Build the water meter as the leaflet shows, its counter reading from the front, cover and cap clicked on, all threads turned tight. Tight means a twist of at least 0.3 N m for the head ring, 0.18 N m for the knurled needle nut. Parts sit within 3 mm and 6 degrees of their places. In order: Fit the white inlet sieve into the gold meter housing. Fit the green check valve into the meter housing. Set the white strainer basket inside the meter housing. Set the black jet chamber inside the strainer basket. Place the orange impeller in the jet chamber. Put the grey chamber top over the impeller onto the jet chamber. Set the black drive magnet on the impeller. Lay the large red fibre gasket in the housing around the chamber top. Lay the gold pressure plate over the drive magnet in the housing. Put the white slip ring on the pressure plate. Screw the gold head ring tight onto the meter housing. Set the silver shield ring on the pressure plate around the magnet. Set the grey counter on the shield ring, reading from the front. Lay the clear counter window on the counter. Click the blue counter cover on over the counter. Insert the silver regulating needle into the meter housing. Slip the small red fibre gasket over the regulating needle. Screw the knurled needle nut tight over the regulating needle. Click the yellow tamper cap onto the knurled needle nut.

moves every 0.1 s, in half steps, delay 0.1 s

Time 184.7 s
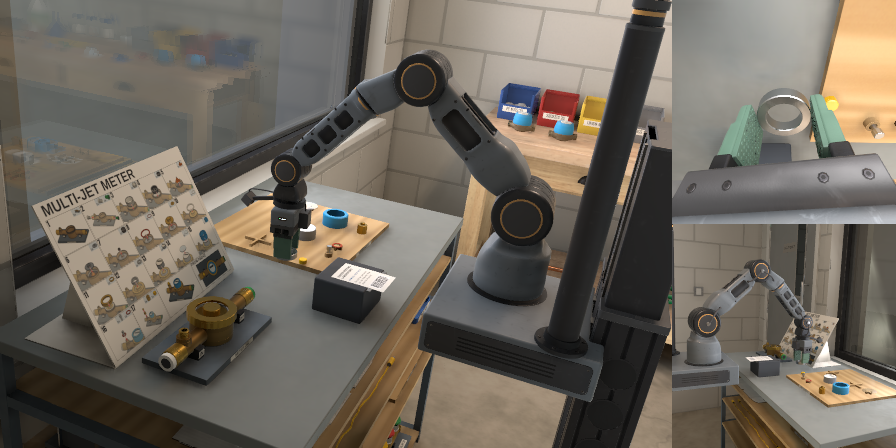C522 R488660577501600500517500599050e548553558

R461482396500482500500
R461484396500482500500
R461484396498484499500
R461484396497484501500
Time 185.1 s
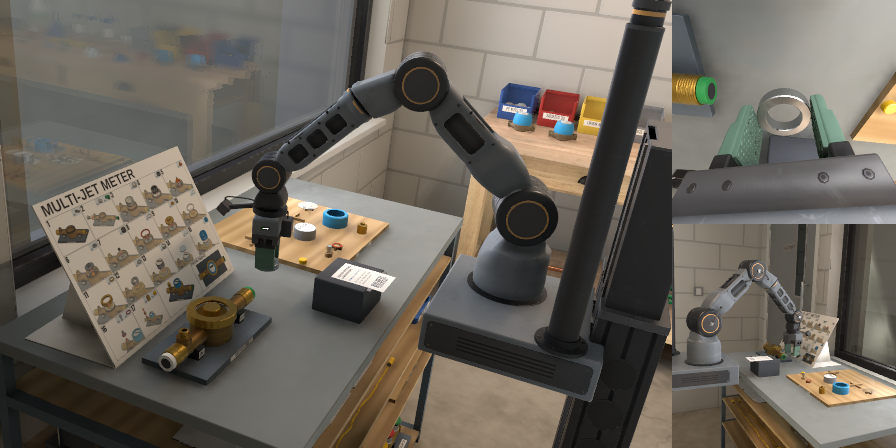C522 R479657555500600501504499600050e546554547

R461484396499482502500
R461482396500482500500
R461482396500482500500
R461484396500482500500
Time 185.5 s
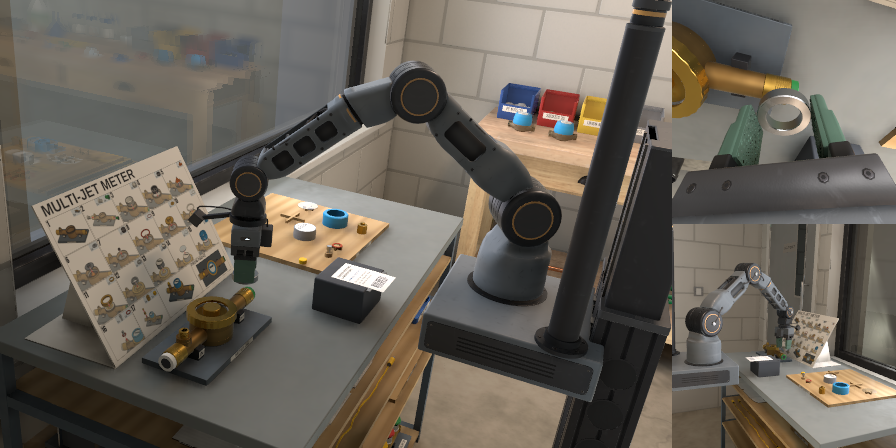C522 R471653533501600501491500600050e542559537

R464484398499484502500
R467486406499484502500
R475500432498486499500
R486514464498490499500
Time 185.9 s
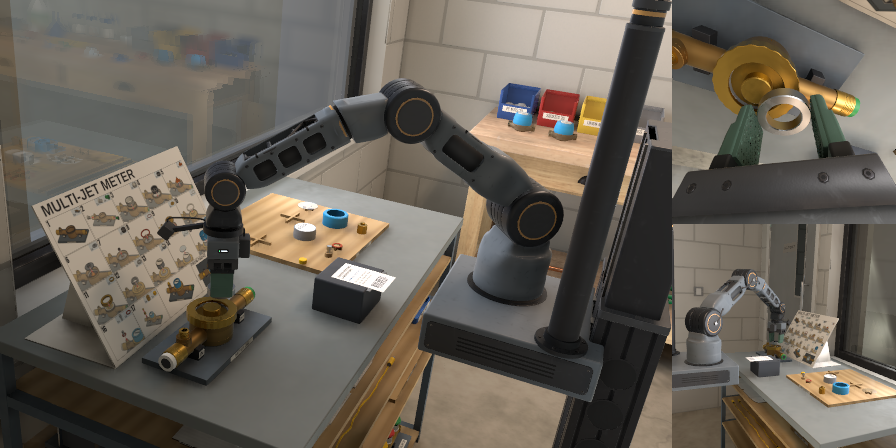C522 R463650512500600501479499598050e538566528

R494514487
hold
hold
hold
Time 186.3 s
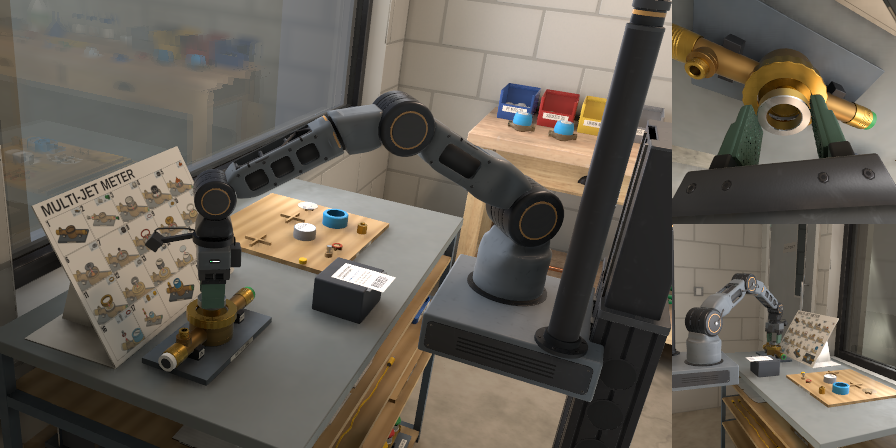C522 R462653509500600500476500597050e537568527

R502502501
R500506500
R500510500
R499512502
R499510502
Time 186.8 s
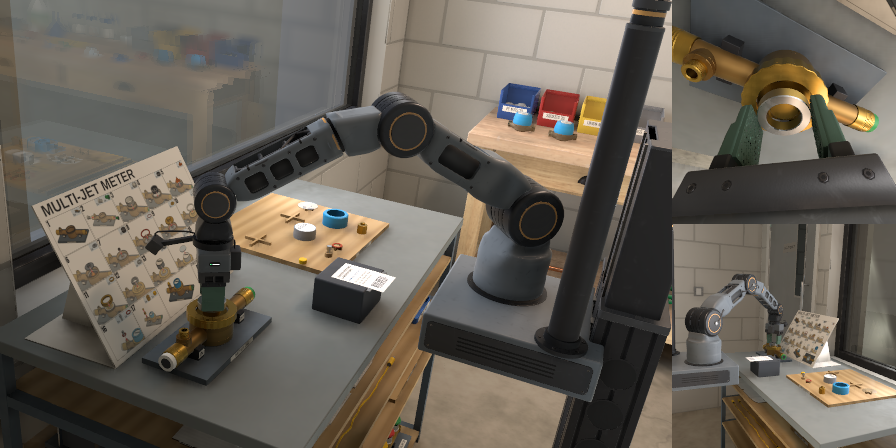C522 R462655509500600500476500597050e537569527

R500510500
R500510500
R502510501
R500510500
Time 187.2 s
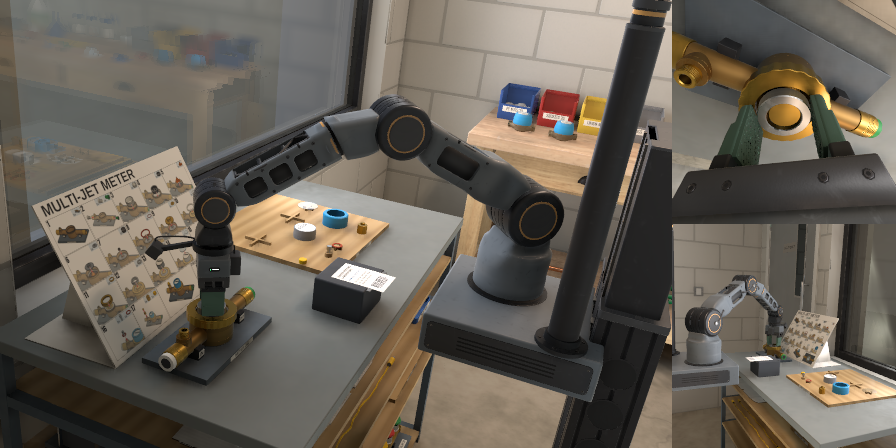C522 R462657509500600500476500597050e536570527

hold
hold
R500502500500500500510
R500502500500500500506
hold
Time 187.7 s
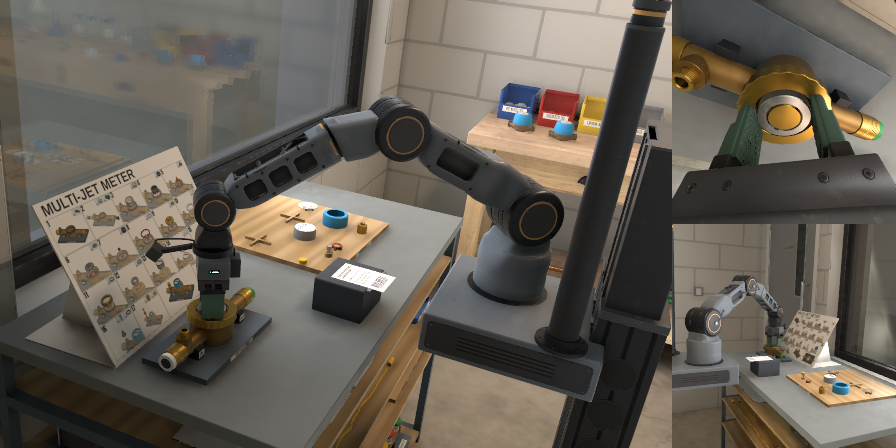C522 R462658509500600500476500597050e536570527

hold
hold
R501490503
R503476506
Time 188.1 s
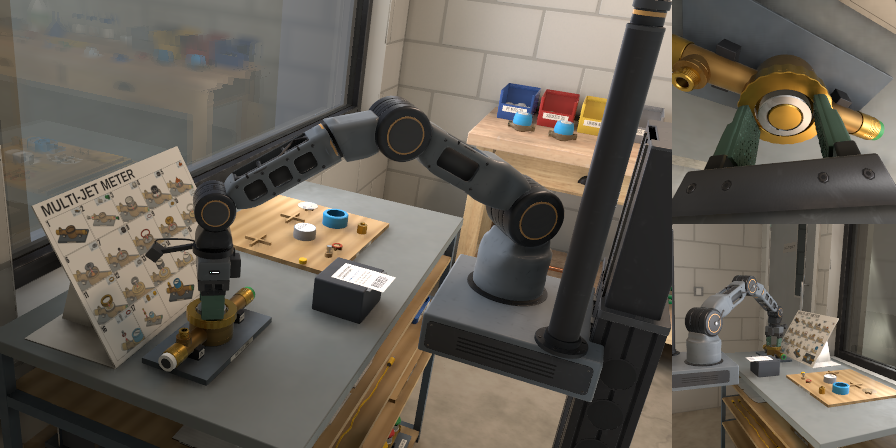C522 R462657509500600500476500597056e536570527

R510476531
R521488568500502500510
R526500594
R531506601500502500500
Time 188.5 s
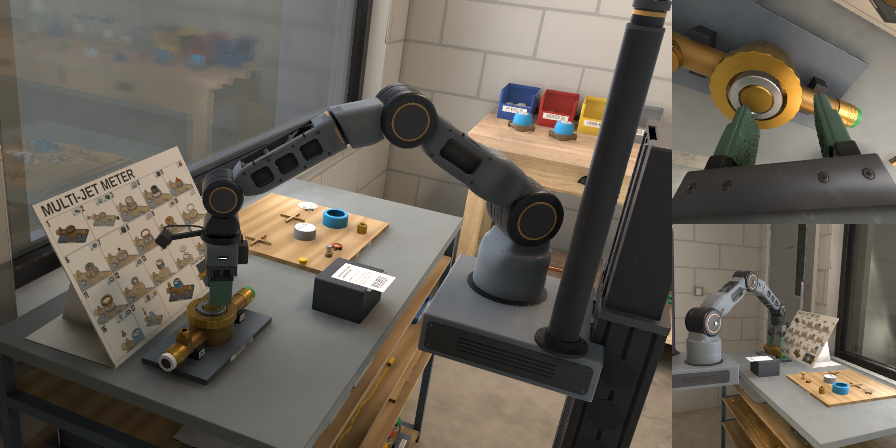C522 R465654521500600500477500597056e539563533

R533508602500502500500
R530508603
R530508603500502500500
R531508601501504498500
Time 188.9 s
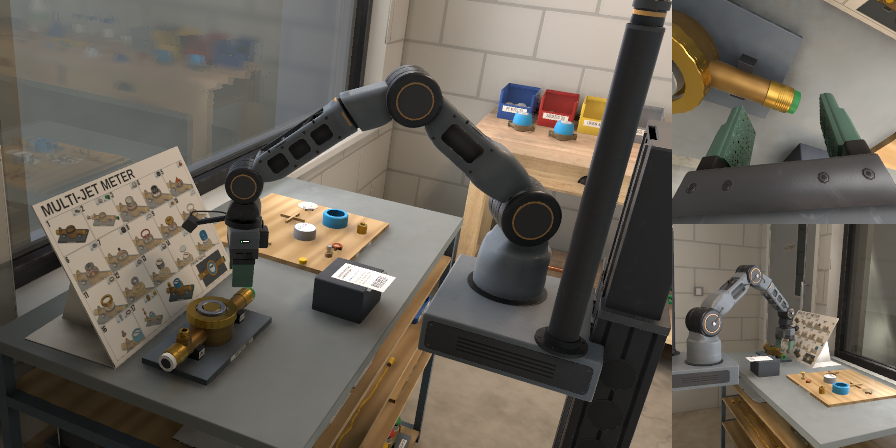C522 R472656543500600500478500598066e543558543

R531508601
R530508603502502501500
R532508604500502500500
R533508602500502500500
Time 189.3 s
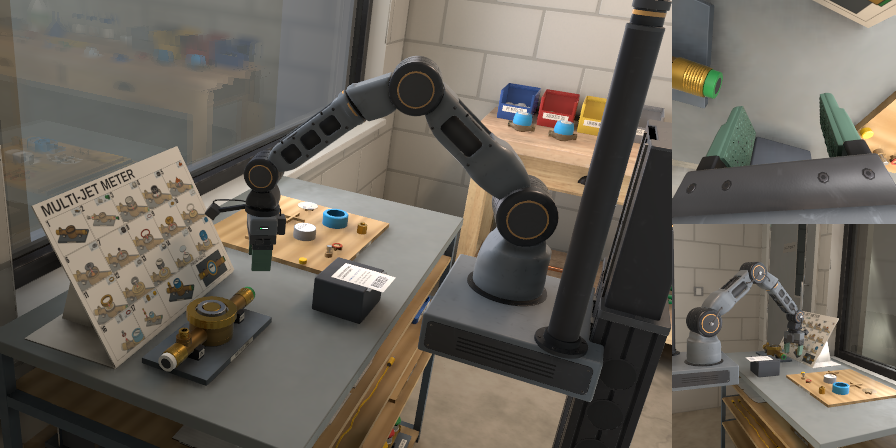C522 R479658565500600500480500598066e545555553

R531508601500502500500
R530508603502504501500
R530508603
R531508601501502498500
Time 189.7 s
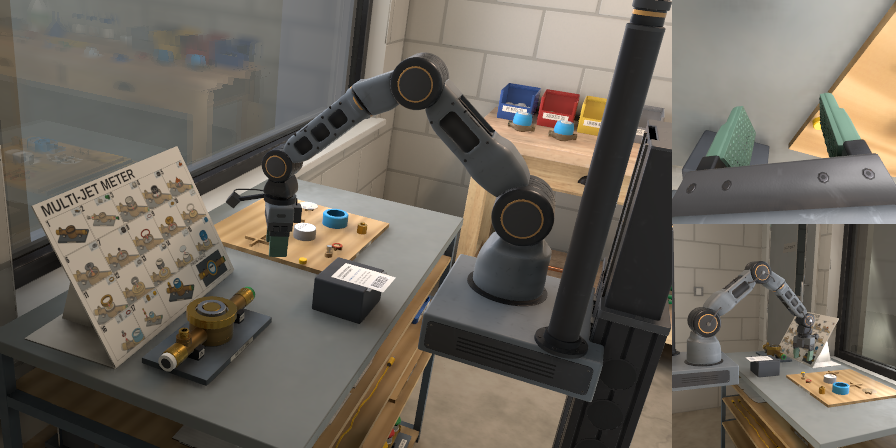C522 R486660587500600500482500598066e548555564

R531508601501502498500
R530508603
R530508603500502500500
R530508603500504500500
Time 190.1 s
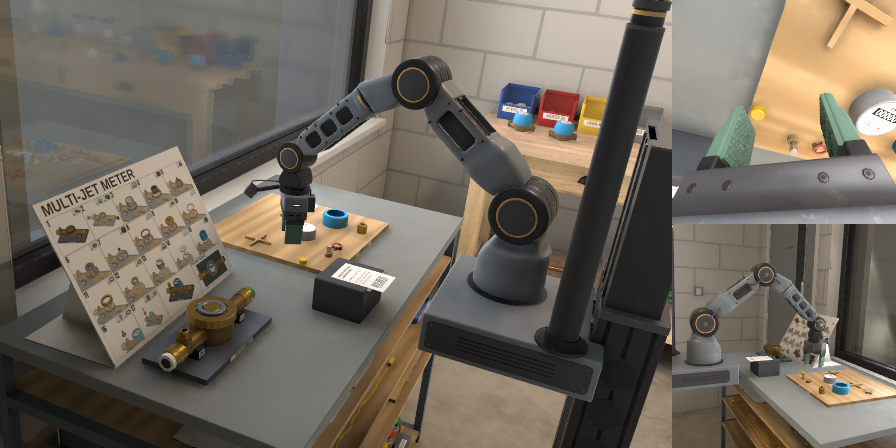C522 R493661609500600500483501599066e550559575

R530508599
R530506596
R524506579502502501500
R515504553
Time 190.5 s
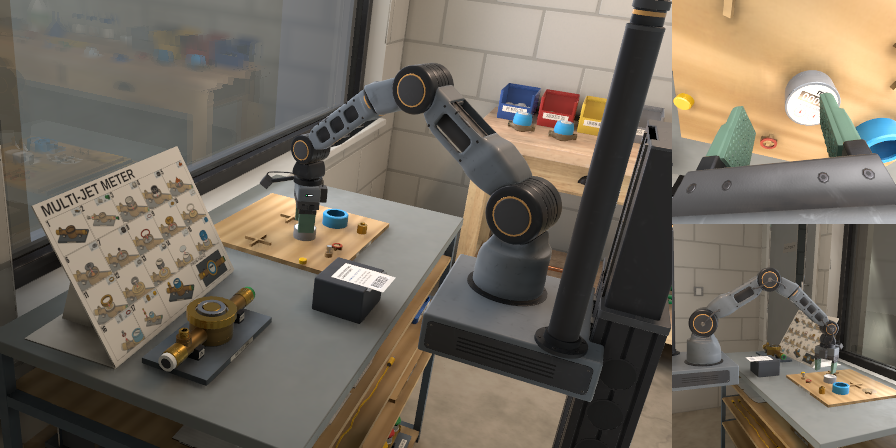C522 R499663629500600499485501599066e553563585

R507502527
hold
hold
hold
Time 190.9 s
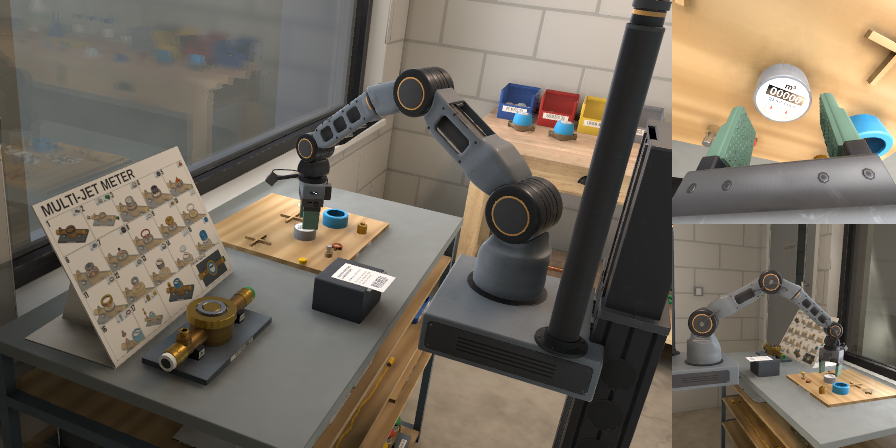C522 R500663632500600500485500599066e553565586

hold
R494512499
R488524497
R489530498
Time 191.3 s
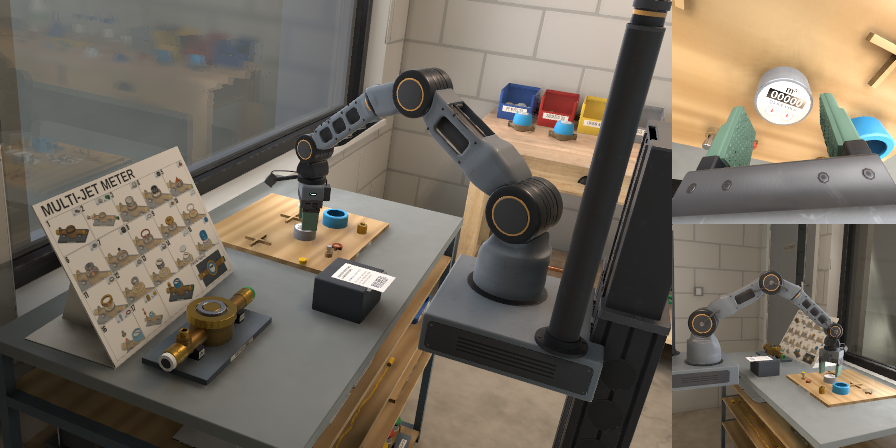C522 R499666632500600500486500599066e552566587

R496530500
R498518499
hold
R500500500
